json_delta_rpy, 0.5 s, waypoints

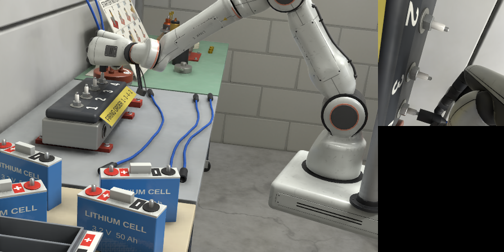R 863 0 203, 62 -74 -28, 79 60 14, 8, tips 20 41 177, 23 77 179, 9 64 89, -14 61 80, -31 59 72. Base. Camera -115 1384 592, 39 -86 -34, -89 -44 9

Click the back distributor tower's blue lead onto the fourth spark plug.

{"arm": {"position": {"x": -0.1, "y": -0.1, "z": -13.8}, "rotation": {"roll": -0.1, "pitch": 0.0, "yaw": 0.0}, "grip": 0.00, "thumb": {"thumb_x": 8.0, "thumb_y": 40.0, "thumb_z": -14.0}, "index": {"index_x": 7.6, "index_y": -38.0, "index_z": -18.5}, "middle": {"middle_x": 0.0, "middle_y": -0.1, "middle_z": -0.2}, "ring": {"ring_x": -0.3, "ring_y": 0.0, "ring_z": -0.2}, "little": {"little_x": 0.7, "little_y": -0.4, "little_z": 0.5}}, "base": {"forward": -0.1, "left": 0.0, "turn_left": 0.0}}
